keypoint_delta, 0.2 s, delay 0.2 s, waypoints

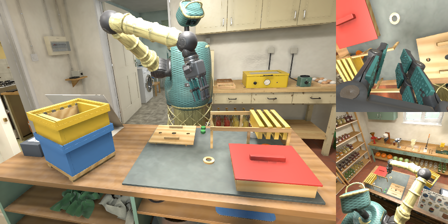R 130 217 785, 23 97 -13, -68 25 69, 28. Base. Camera 497, -2 34 94, 100 7 0

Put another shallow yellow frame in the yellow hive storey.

R596511508514495514510497493 B500500500
